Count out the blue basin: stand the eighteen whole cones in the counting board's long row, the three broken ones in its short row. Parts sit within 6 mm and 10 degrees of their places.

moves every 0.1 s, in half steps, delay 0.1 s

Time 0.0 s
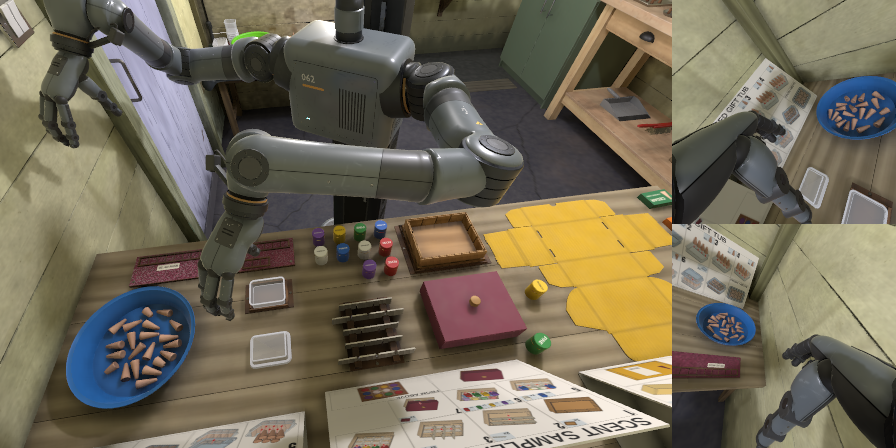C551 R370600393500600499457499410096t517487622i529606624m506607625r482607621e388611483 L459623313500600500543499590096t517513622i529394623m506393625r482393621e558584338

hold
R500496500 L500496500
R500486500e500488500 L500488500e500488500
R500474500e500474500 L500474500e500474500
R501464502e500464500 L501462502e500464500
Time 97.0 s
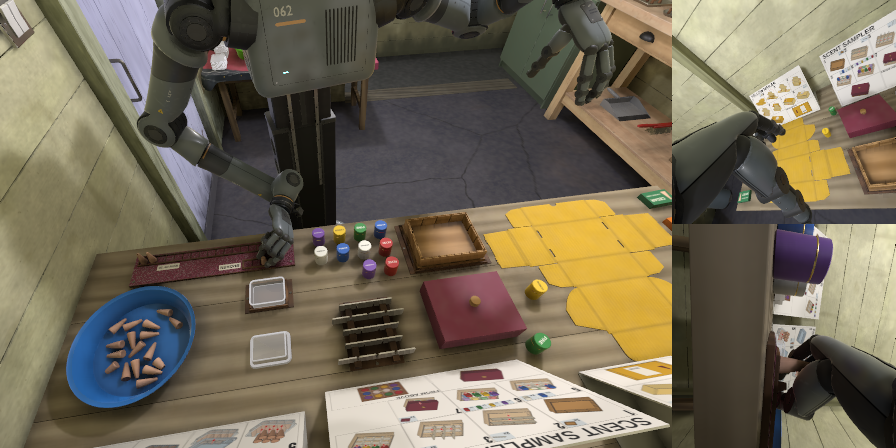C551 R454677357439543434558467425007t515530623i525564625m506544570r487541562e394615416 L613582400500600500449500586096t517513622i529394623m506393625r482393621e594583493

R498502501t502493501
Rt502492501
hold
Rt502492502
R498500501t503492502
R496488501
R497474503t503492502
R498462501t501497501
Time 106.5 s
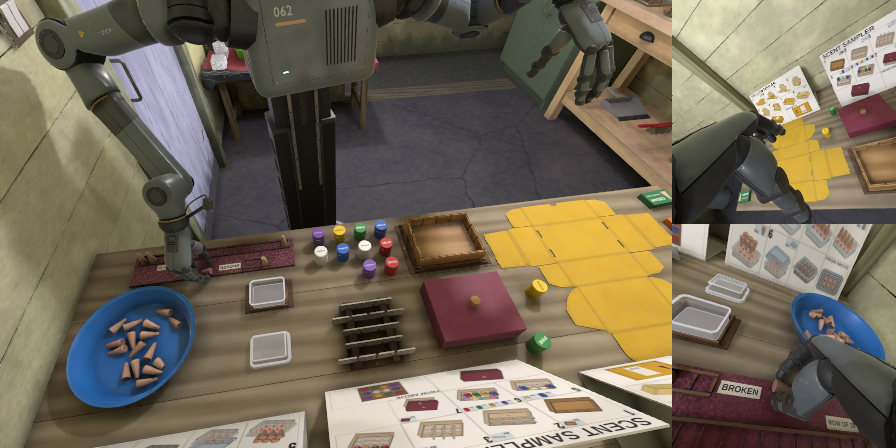C551 R417678348528595513486517402009t516528623i525564625m506543575r487540566e364570420 L613582400500600500449500586096t517513622i529394623m506393625r482393621e594583494

R493502498510506475500
R498502501
R500500500501500497500
R500500500
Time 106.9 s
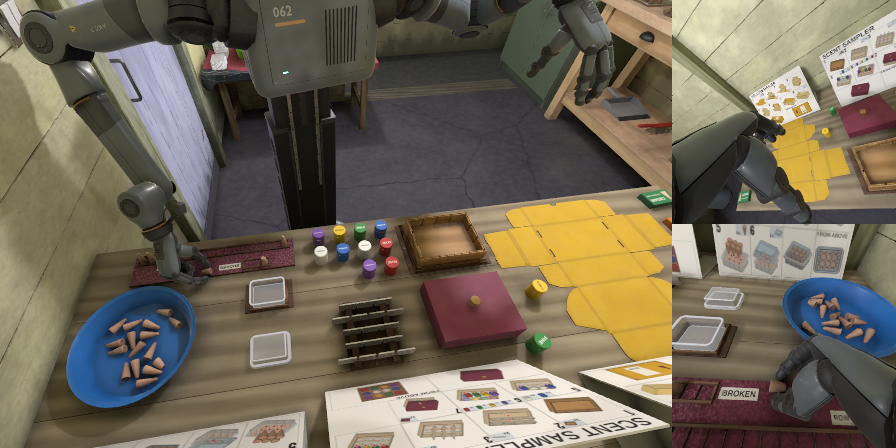C551 R415678348548586519487528405009t516528623i525564625m506543575r487540566e363567416 L613582400500600500449500586096t517513622i529394623m506393625r482393621e594583494

hold
hold
hold
R500504500500502500500
R502508499
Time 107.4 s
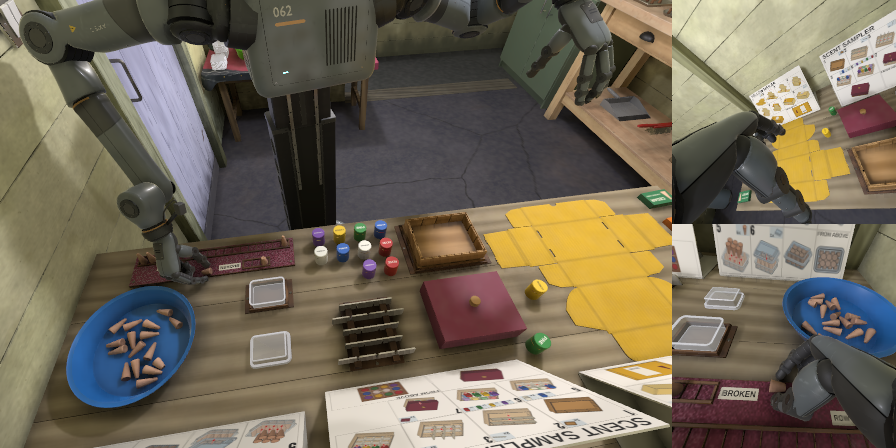C551 R415678348548586519487528405009t516528623i525564625m506543575r487540566e363567415 L613582400500600500449500586096t517513622i529394623m506393625r482393621e594583494

R501510497500504500500
R501500502500500500500t501501500
Rt501503500
hold
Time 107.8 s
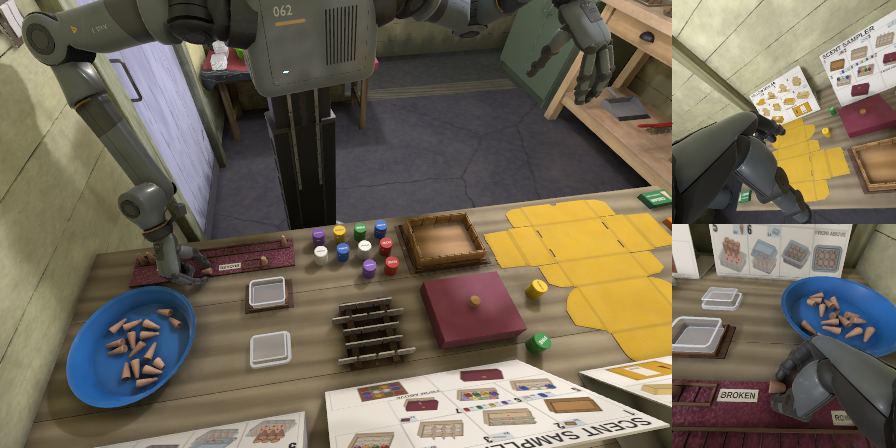C551 R415678348548586518486528405010t516527624i525564625m506543575r487540566e363567416 L613582400500600500449500586096t517513622i529394623m506393625r482393621e594583494

Rt500501500
hold
hold
R500498496t500505500i499494500
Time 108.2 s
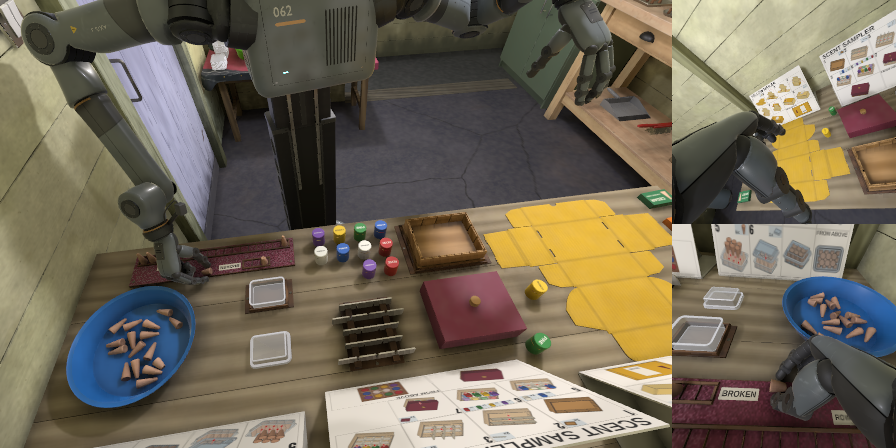C551 R415678348548586518486528405009t517528624i525564625m506543575r487540566e363567416 L613582400500600500449500586096t517513622i529394623m506393625r482393621e594583494

R500496494500502500500
Rt500505500i499493500
Rt500505500i499493500
Rt501503499i500496498
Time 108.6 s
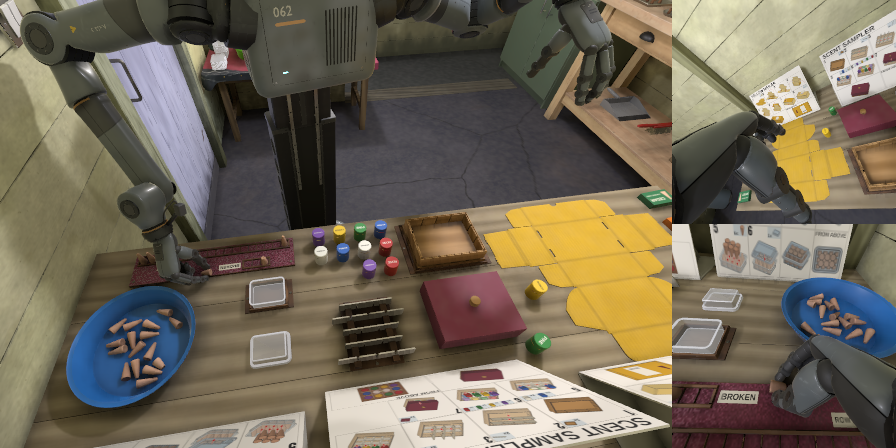C551 R415678347548586518485528405003t517532624i525559626m506543575r487540566e363567416 L613582400500600500449500586096t517513622i529394623m506393625r482393621e594583494

Rt501503499i500496498m500500498r500500498
Rm500500497r500500497
R502498499
R502492499501500502500m500500497r500500498
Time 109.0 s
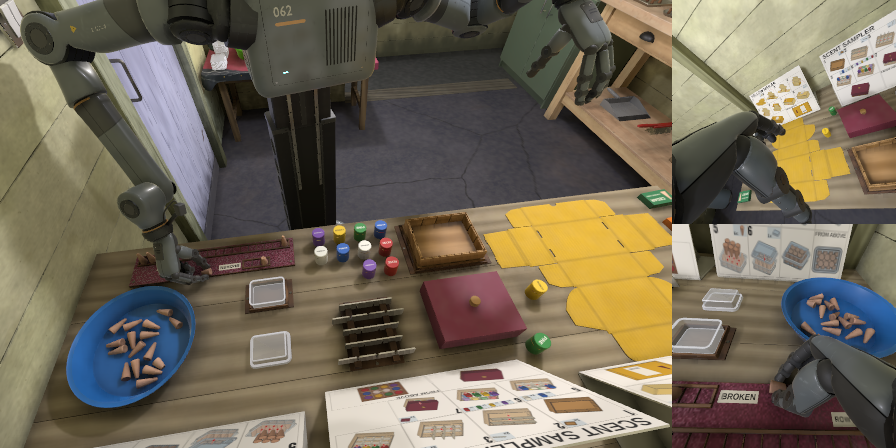C551 R415678347548586518485528405002t517532624i524558625m506543573r487540565e363567416 L613582400500600500449500586096t517513622i529394623m506393625r482393621e594583494

R503482501500496504500
R509472501497488510500
R523474504493476526500
R537480507486464542500
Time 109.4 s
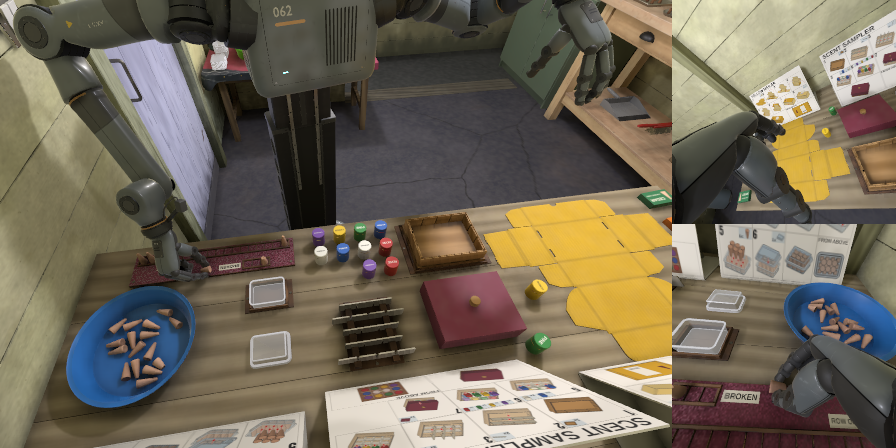C551 R416674347544588519488527404002t517532624i524558625m506543570r487540563e363563414 L613582400501600500449500586096t517513622i529394623m506393625r482393621e594583494

R547486510479458551500
R552492514474458555500
R555496515469462554500e512564491
R556496517465464554500e519584504
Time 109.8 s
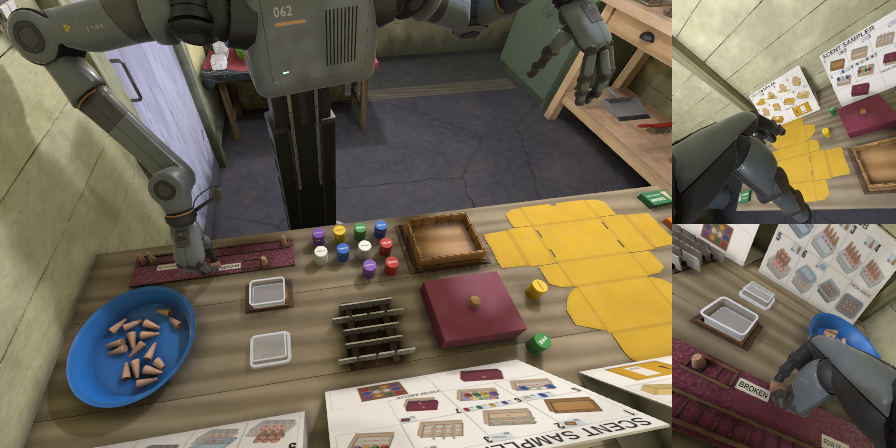C551 R424672349504599512510512401002t517532624i524558625m506543570r487540563e363566410 L613582400500600500449500586096t517513622i529394623m506393625r482393621e594583494

R555498520460468554500e532604518
R555502522457474555500e545616523
R557506521452482554500e562620523
R557506521450488553500e576616520
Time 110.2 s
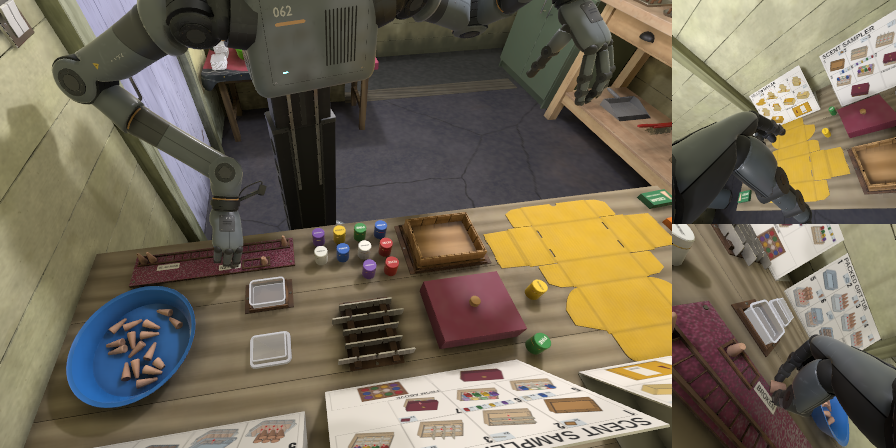C551 R435672352464591480533492406002t517532624i524558625m506543570r487540563e370587413 L613582400501600500449500586096t517513622i529394623m506393625r482393621e594583493

R555508520455494549500e582602514
R547510516461498543500e578582507
R533510513471500530500e561554503
R520510507481500518500
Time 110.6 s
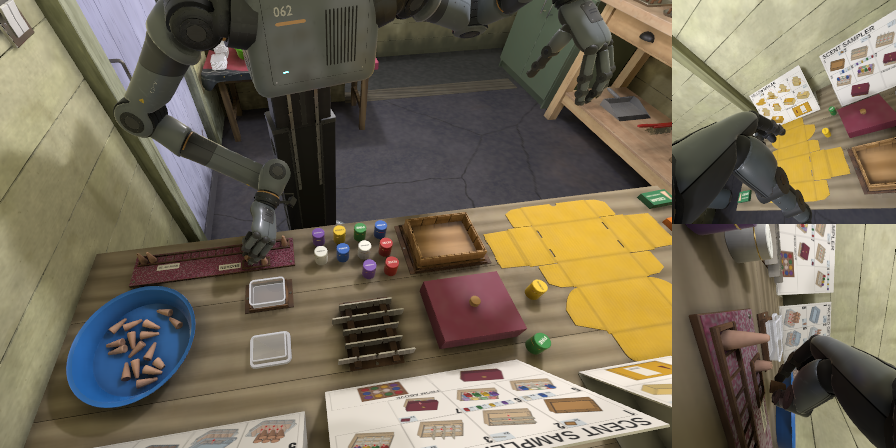C551 R446672355437560451544476414002t517532624i524558625m506543570r487540563e387610416 L613582400500600500449500586096t517513622i529394623m506393625r482393621e594583493

R508508503493500509500
R500504500499500503500
hold
hold
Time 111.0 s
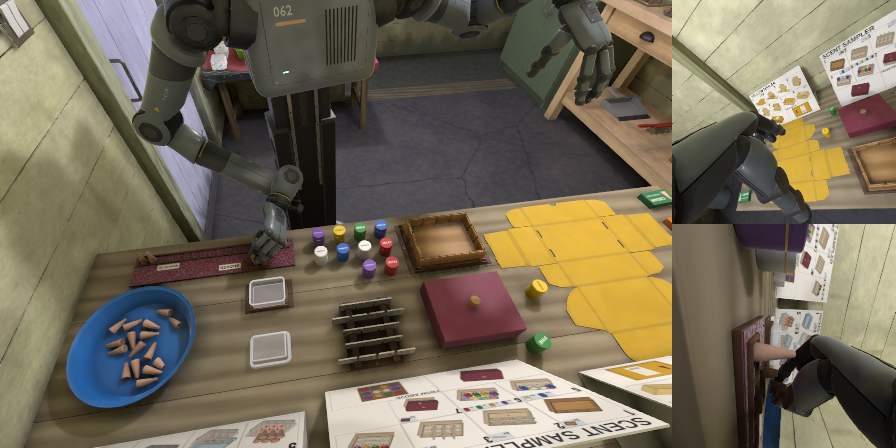C551 R449673356432549446547472416002t517532624i524558625m506543570r487540563e393614416 L613582400500600500449500586096t517513622i529394623m506393625r482393621e594583494

hold
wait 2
R500504500
R500510500
R499512498
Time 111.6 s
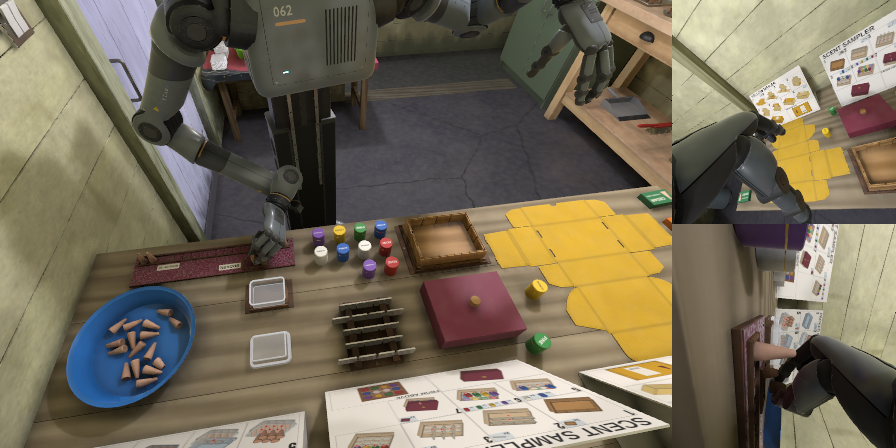C551 R449674356432550446547472416002t517532624i524558625m506543570r487540563e392614416 L613582400500600500449500586096t517513622i529394623m506393625r482393621e594583494

R499512498
R500510500499500498500
R500506500
R500502500
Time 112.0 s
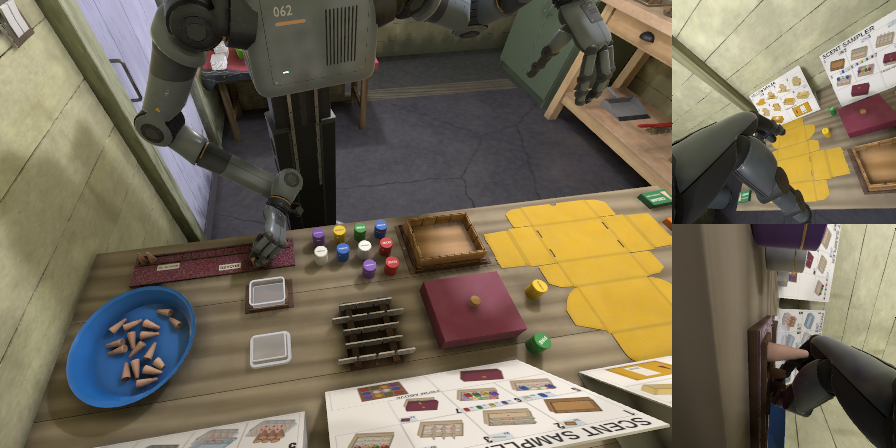C551 R448676356432550446547472416002t517532624i524558625m506543570r487540563e393614416 L613582400500600500449500586096t517513622i529394623m506393625r482393621e594583494

hold
hold
Rt501502499i500498499
Rt500501500i500499500
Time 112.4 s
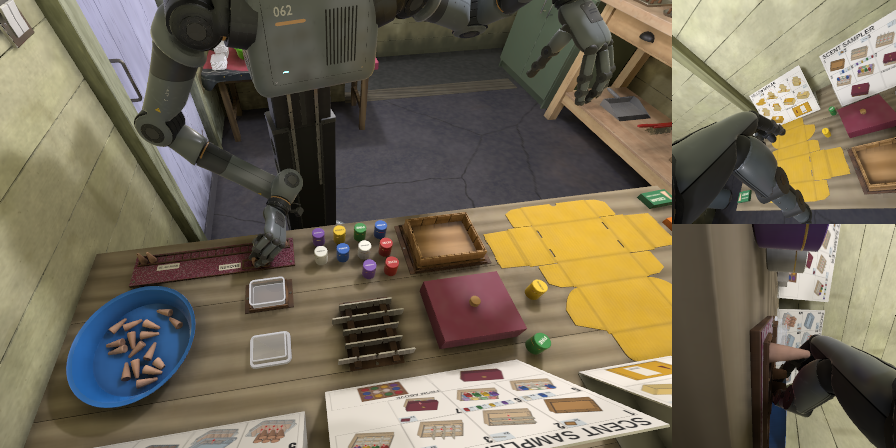C551 R449677356432550446547472416002t516532624i524558625m506543570r487540563e393615416 L613582400500600500449500586096t517513622i529394623m506393625r482393621e594583494

Rt500499500i500501500
Rt500498500i500502500
Rt500497500i500502500
Rt500496500i500503500
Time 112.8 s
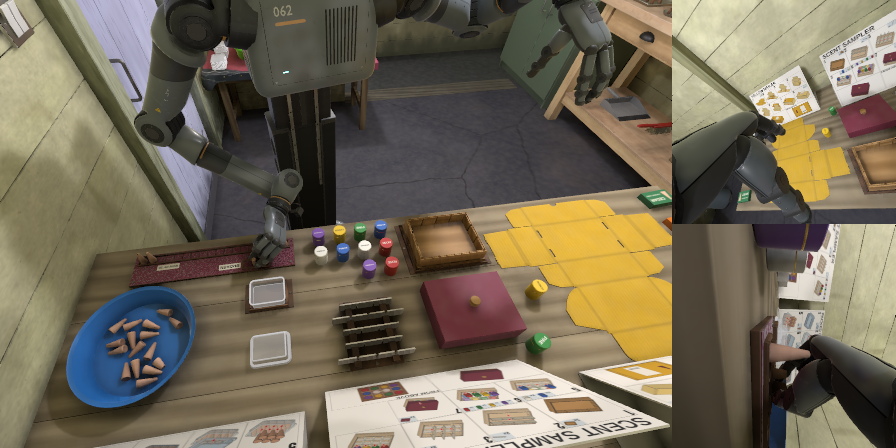C551 R449677356432550446547472416003t516532623i525559625m506543570r487540563e393615416 L613582400500600500449500586096t517513622i529394623m506393625r482393621e594583494

Rt501494500i501505500m500500502r500500501
Ri500504500m500500503r500500502
Rt502494501m500500504r500500503
hold
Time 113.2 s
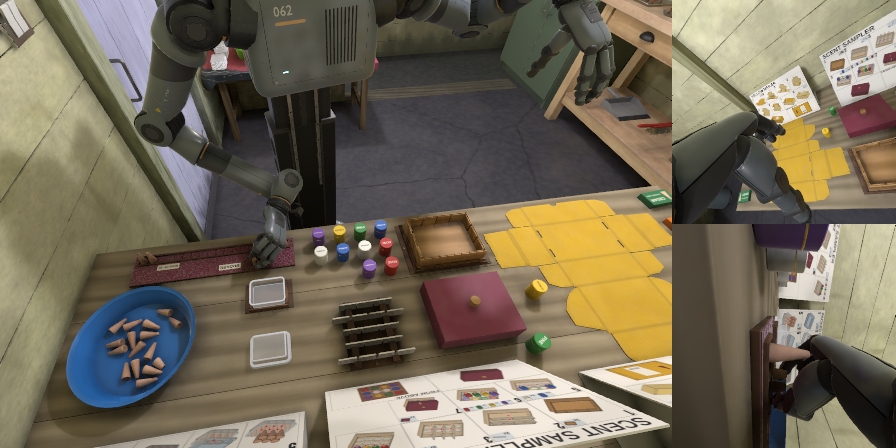C551 R449677356432550446547472416008t515529623i525564625m506543572r487540564e393615416 L613582400500600500449500586096t517513622i529394623m506393625r482393621e594583494

Rr500500502
Rt503495501
hold
Rt503495501
hold
R498496501t503494501
R498482501
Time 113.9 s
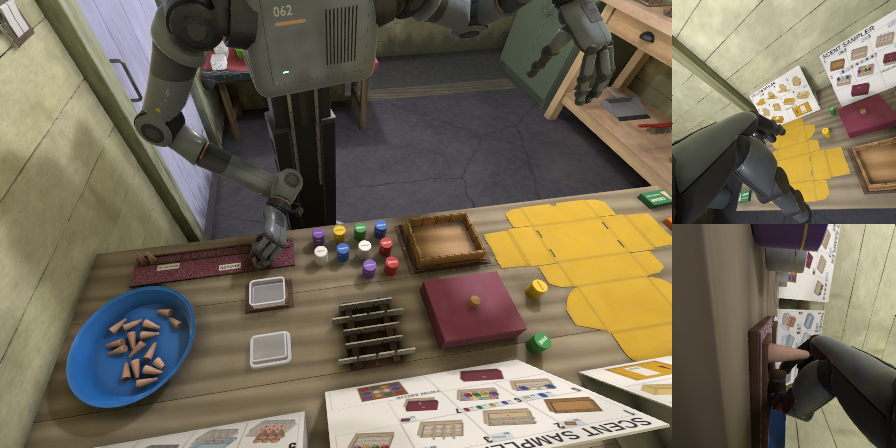C551 R449676356432550446547472416009t516528623i525565625m506543574r487540567e393614416 L613582400500600500449500586096t517513622i529394623m506393625r482393621e594583494

R498466501t501499501
R498460501t499504500
R492458490504510494500t498505499
R480454469511528485500
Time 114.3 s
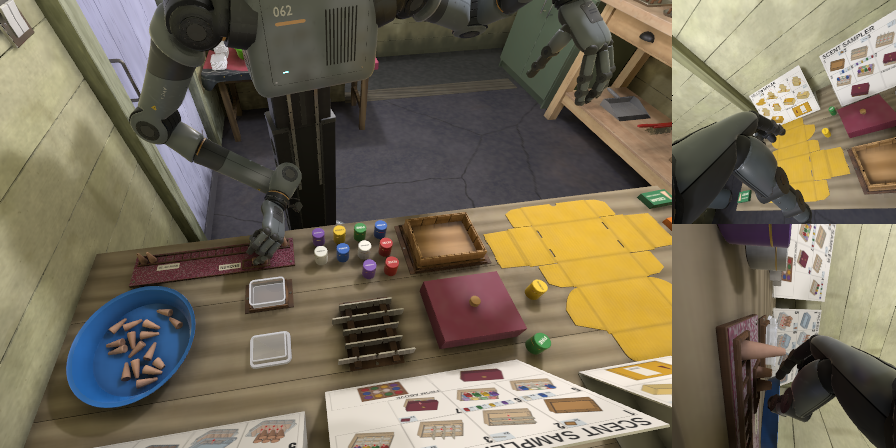C551 R448670356432550446546472416013t519524624i525565625m506543574r487540567e391613416 L613582400500600500449500586096t517513622i529394623m506393625r482393621e594583494

R466458451514546475500
R456470442516556468500e519516504
R452482437514560463500e528520500
R451488437509562460500e537524501
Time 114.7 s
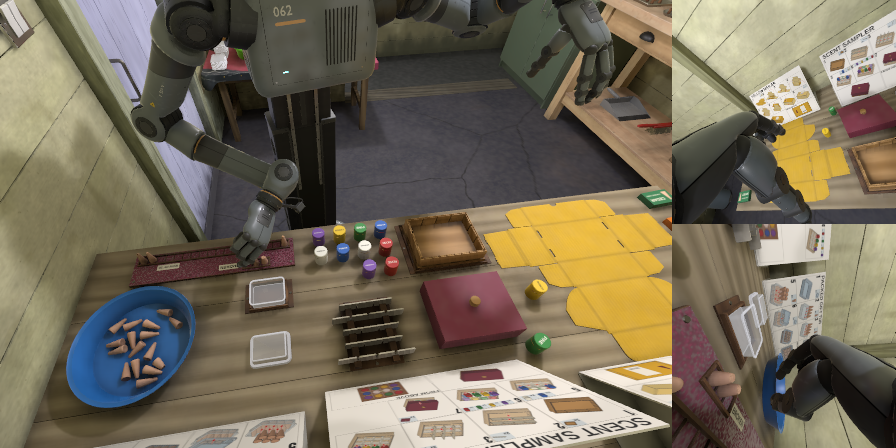C551 R441662347430566473514475404009t517528623i525565625m506543574r487540567e392614418 L613582400500600500449500586096t517513622i529394623m506393625r482393621e594583494

R449492438502564461500e542526499
R449496438498564460500e544526492
R448498441493562460500
R446498441488562462500
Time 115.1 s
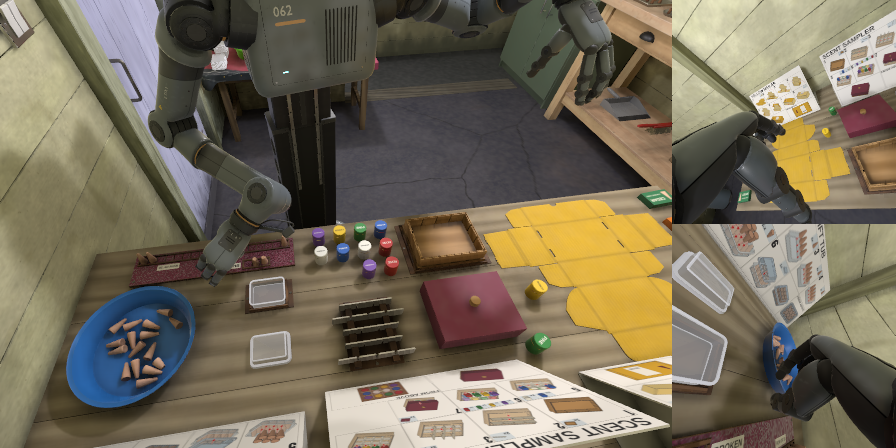C551 R431661335449586505461482410009t517528623i525565625m506543574r487540567e400619417 L613582400500600500449500586096t517513622i529394623m506393625r482393621e594583494

R446498443485562465500
R447498445480564465500
R448500447475564469500
R448502447470562473500e534512472
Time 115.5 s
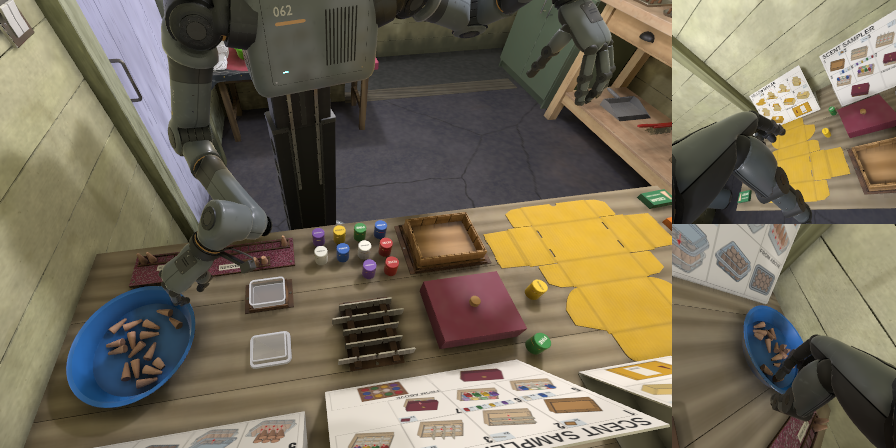C551 R420661323481597512420492441009t517528623i525565625m506543574r487540567e411624414 L613582400500600500449500586096t517513622i529394623m506393625r482393621e594583494

R450502448467562476500e532508471
R451506450465562481500e534508470
R454512451464562484500e535506469
R456518451462562489500e533502468
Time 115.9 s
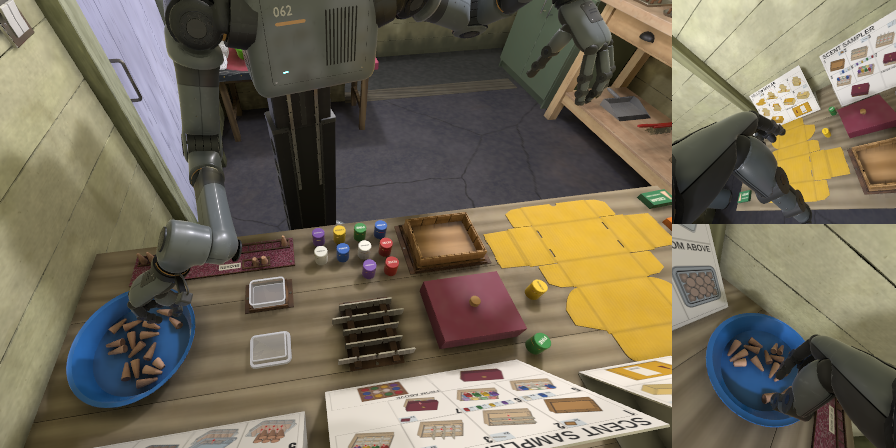C551 R409662311501600491401500485009t517528623i525565625m506543574r487540567e419626407 L613582400501600500449500586096t517513622i529394623m506393625r482393621e594583494

R461526453462560495500e511496466
R468538461467552498500e501496468
R476542471477538500500
R488536485487518501500
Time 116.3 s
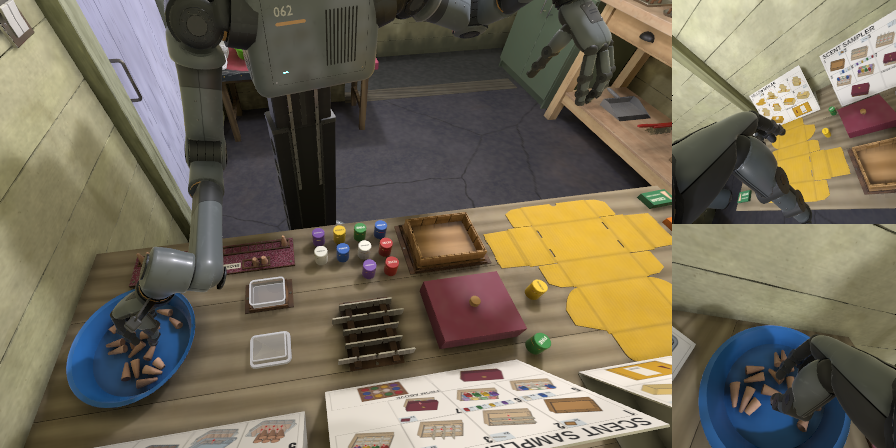C551 R400668300498593464404508528009t517528623i525565625m506543574r487540567e422626400 L613582400500600500449500586096t517513622i529394623m506393625r482393621e594583494

R496524495494506502500
R498512501
hold
hold
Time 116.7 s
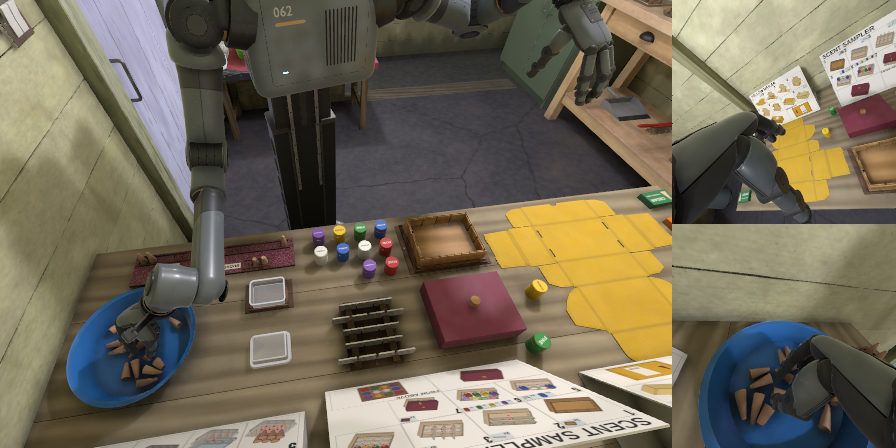C551 R398673298493591459407509536009t517528623i525565625m506543574r487540567e424625398 L613582400500600500449500586096t517513622i529394623m506393625r482393621e594583493

hold
hold
R503512501
R503524501501500497500
R503524501
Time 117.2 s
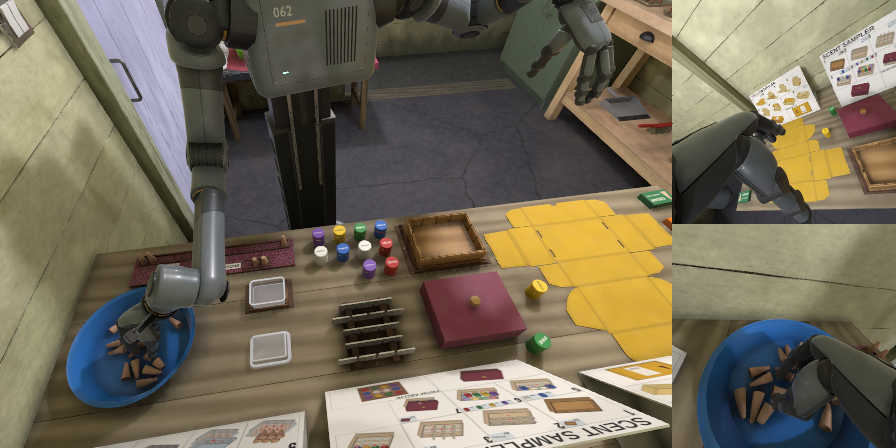C551 R399675298494591459407509536009t517528623i525565625m506543574r487540567e424626398 L613582400500600500449500586096t517513622i529394623m506393625r482393621e594583493

R500516500
R500508500
R500502500
hold
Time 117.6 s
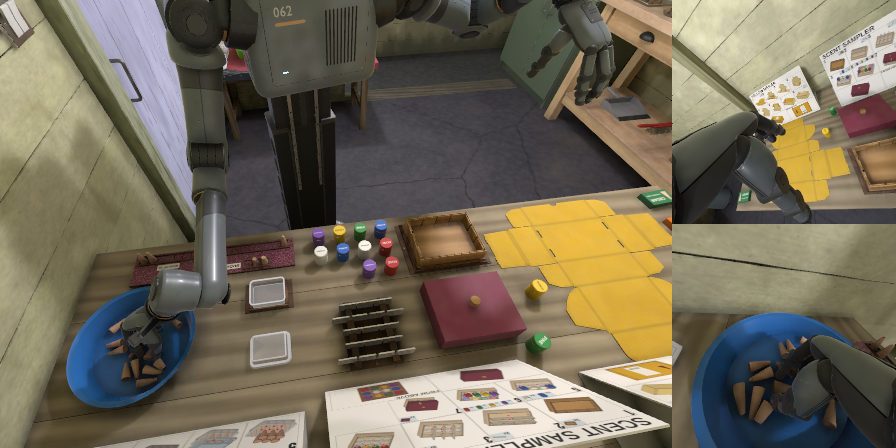C551 R399678298494591460407510536009t517528623i525565625m506543574r487540567e424626398 L613582400500600500449500586096t517513622i529394623m506393625r482393621e594583493

hold
Rt500503500i499493499
hold
Rt500503501
Rt500503500i500496500
Rt500500499i500501500
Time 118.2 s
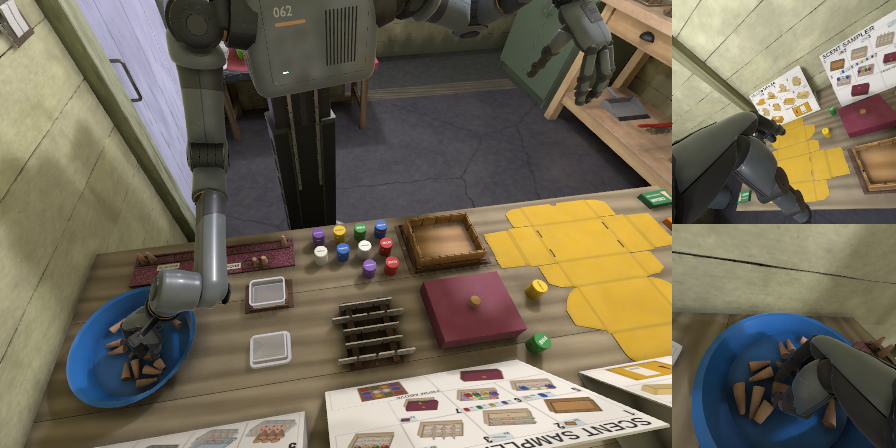C551 R399678298494591460407510536004t517530624i525559625m506543574r487540567e424626398 L613582400500600500449500586096t517513622i529394623m506393625r482393621e594583493

Rt500502499i500499499m500500499r500500499
R500500500m500500498r500500498
Rt500503500i500497500r500500497
Rm500500498
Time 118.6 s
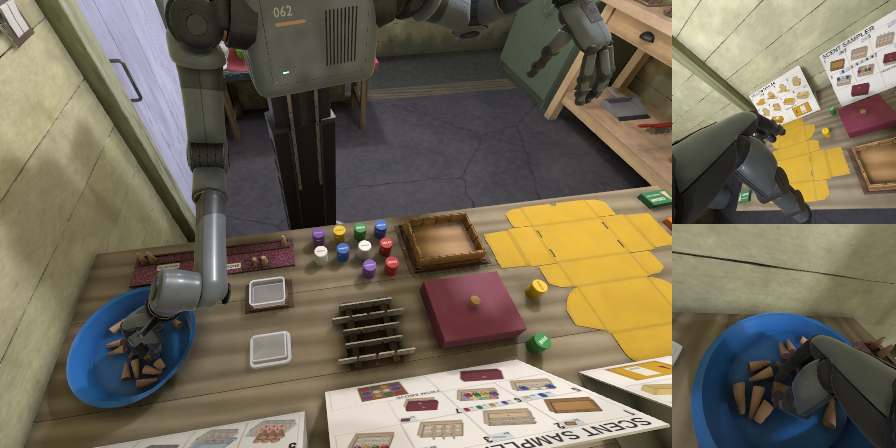C551 R399678298494591460407510536003t517531623i525558624m506543573r487540566e424626398 L613582400500600500449500586096t517513622i529394623m506393625r482393621e594583493

hold
hold
R501500502
R503500501
R506500504500496500500t501503500i500497499
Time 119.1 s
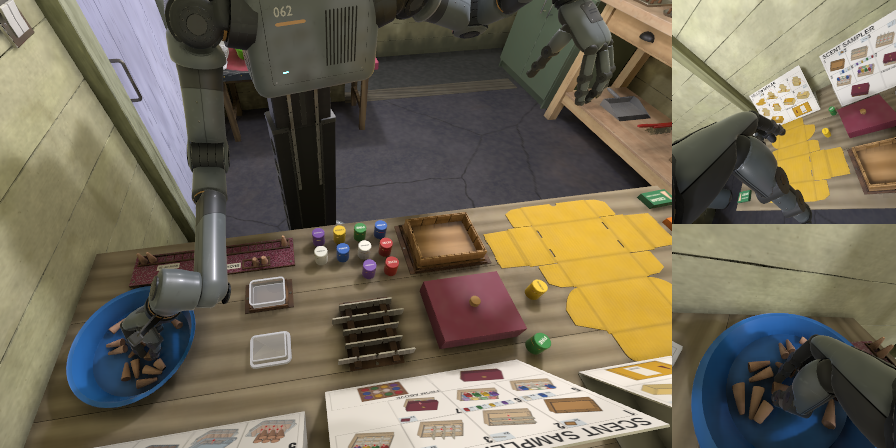C551 R399678298494591460407510536002t517532623i524558625m506543571r487540564e424626398 L613582400500600500449500586096t517513622i529394623m506393625r482393621e594583493

R508500505501490502500
R507500508501476502500
R507498508498462501500
R505500509497448499500e453496552
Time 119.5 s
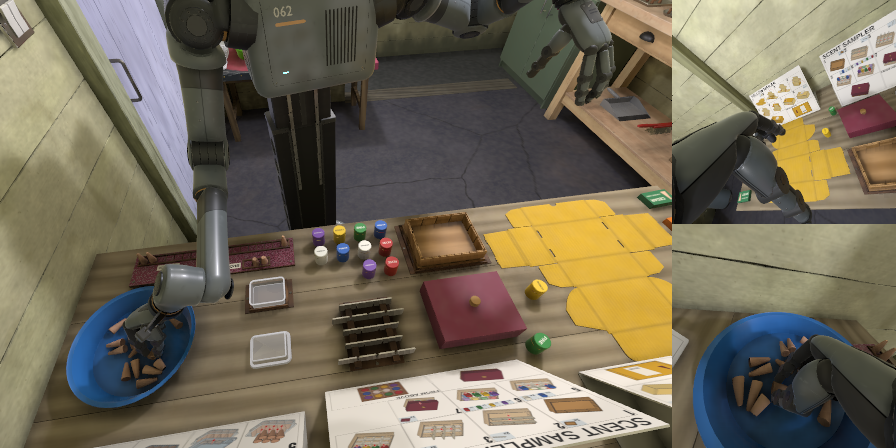C551 R401678299497592460404509527002t517532624i524557625m506543571r487540564e423626401 L613582400500600500449500586096t517513622i529394623m506393625r482393621e594583494

R507500508499438498500e441488554
R507500506500432500500e434482553
R507500506500428500500e430476548
R507500506499426498500e427468538
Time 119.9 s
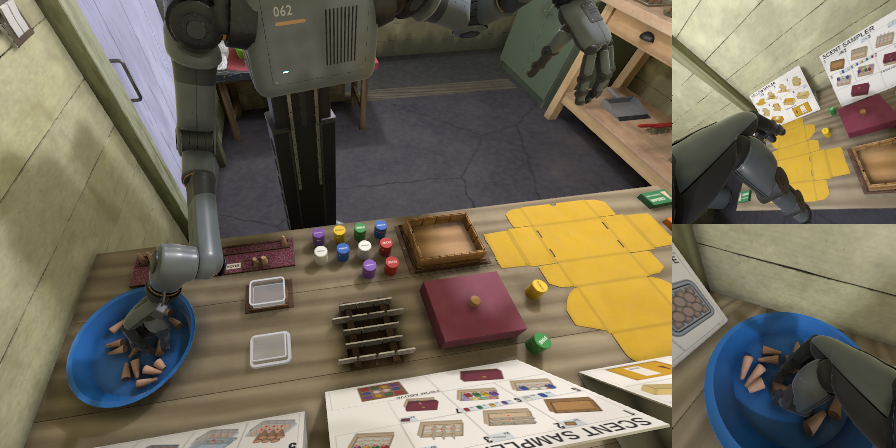C551 R403678301515591462402509483002t517532624i524557625m506543571r487540564e412624413 L613582400500600500449500586096t517513622i529394623m506393625r482393621e594583494

R508500503499430498500e424462525
R507502502497438499500
R504502500497446499500
R503502501500460500500
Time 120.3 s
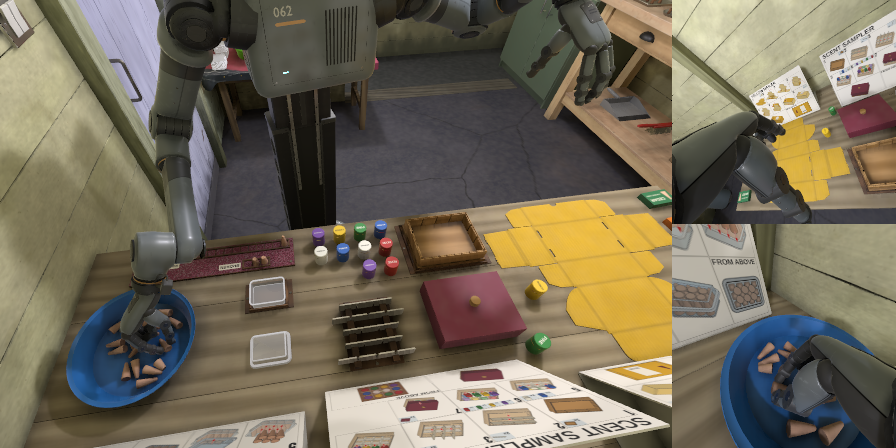C551 R405678302532591475423509437002t517532624i524557625m506543571r487540564e396616419 L613582400500600500449500586096t517513622i529394623m506393625r482393621e594583493

R503502501500474500500
hold
hold
Rt499503499m500500499r500500499
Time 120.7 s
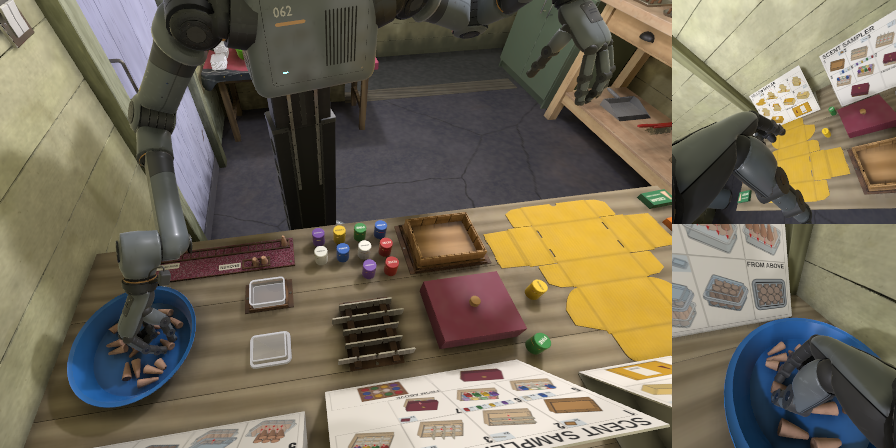C551 R406678303537591482438509422002t517532624i524557625m506543571r487540564e389611418 L613582400500600500449500586096t517513622i529394623m506393625r482393621e594583493

hold
Rt500502499i500498499
Rt501500500i500499500m500500501r500500501
Rt501499500i500501500m500500501r500500501
Rt500498500i500501500
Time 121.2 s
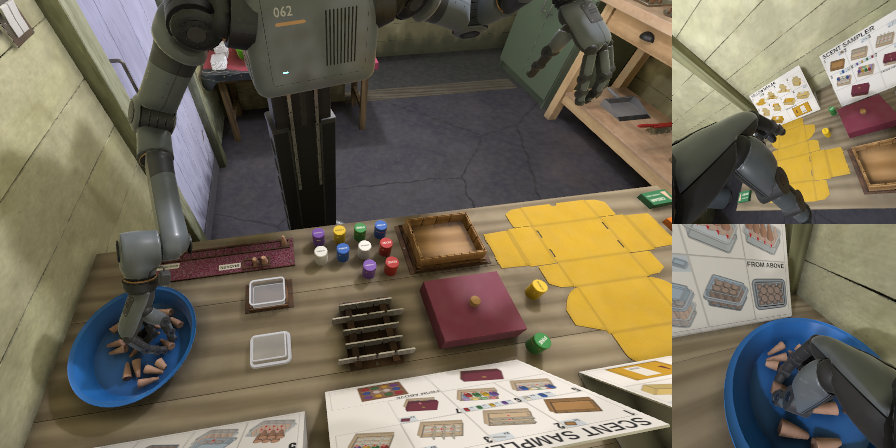C551 R406678303537591482438509422002t517532624i524558625m506543571r487540563e389611418 L613582400500600500449500586096t517513622i529394623m506393625r482393621e594583493

Rt500498500i500502500
Rt500497500i500503500
Rt500496500i500505500
Rt500498500m500500502r500500502
Rm500500503
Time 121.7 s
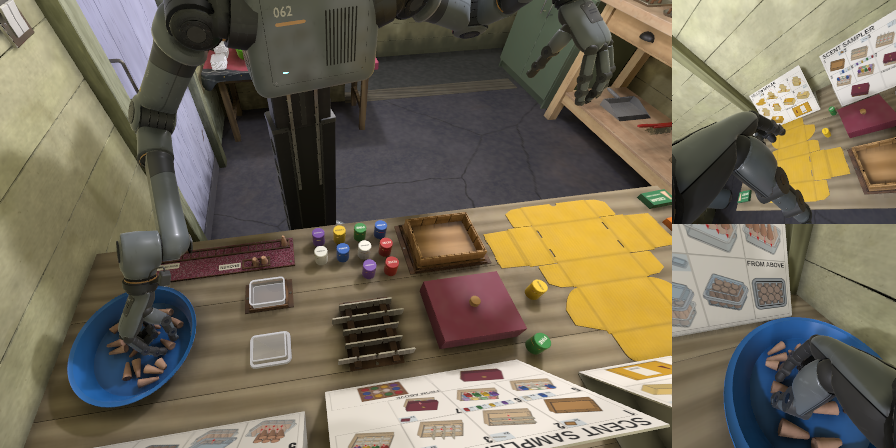C551 R406678303537591482438509422007t517529624i525561625m506543571r487540564e389611418 L613582400500600500449500586096t517513622i529394623m506393625r482393621e594583493

Rr500500502
Rt500501500
Rr500500501
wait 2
R511496496514492527500
R521492492526488552500
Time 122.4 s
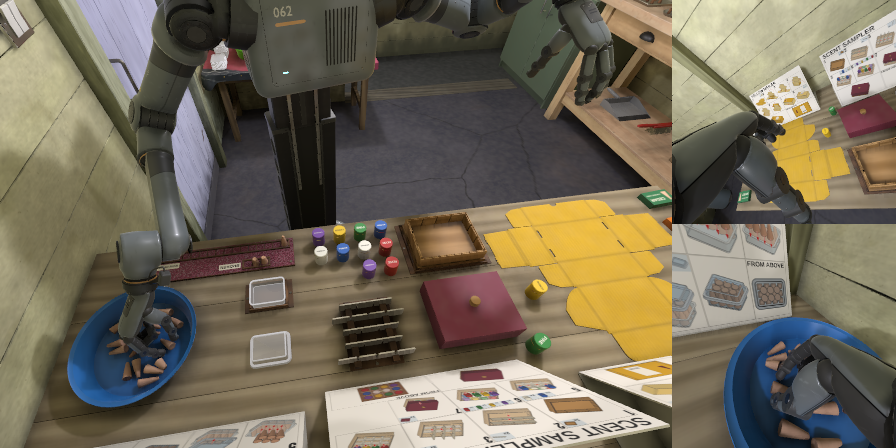C551 R406678303537591482438509422009t517528624i525564625m506543574r487540566e389611418 L613582400500600500449500586096t517513622i529394623m506393625r482393621e594583493

R520492490526488552500e500496434
R515496494519490540500
R507498497511494524500
hold
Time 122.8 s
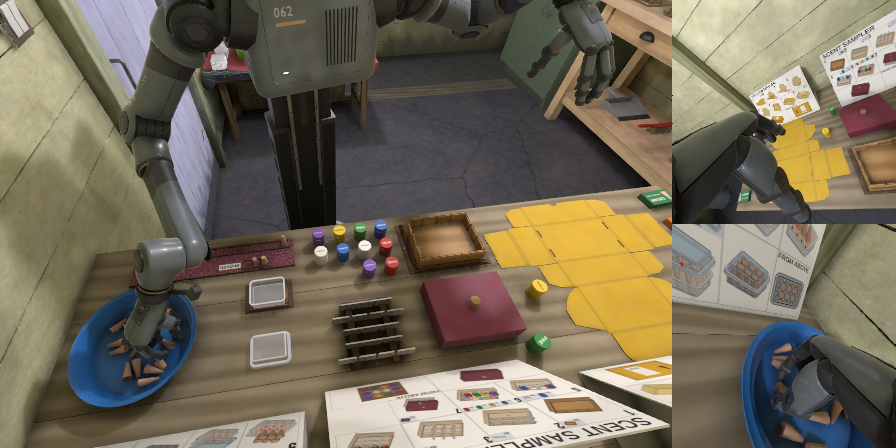C551 R408677302504600500443502418009t517529624i525564625m506543574r487540566e389611406 L613582399500600500449500586096t517513622i529394623m506393625r482393621e594583493

hold
hold
R500500500499502498500
R500502500499514498500
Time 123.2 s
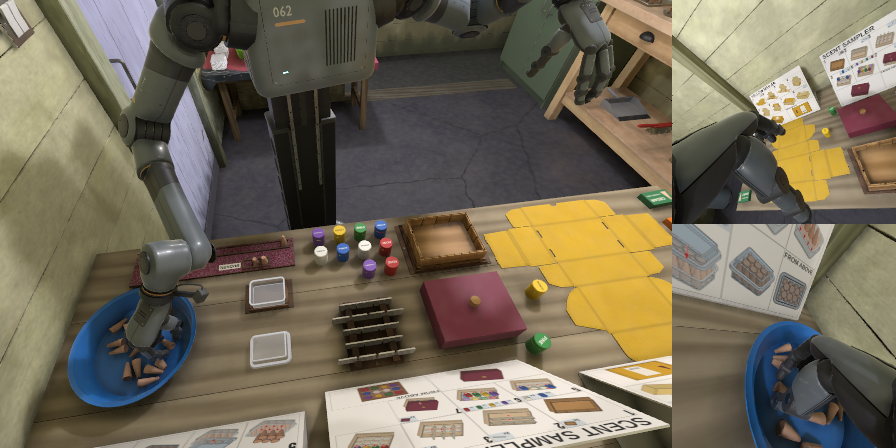C551 R408677302500600502444502417009t517529624i525564625m506543574r487540566e390611404 L613582400501600500449500586096t517513622i529394623m506393625r482393621e594583493

R500504500500524500500
R502502499498518501500
hold
hold
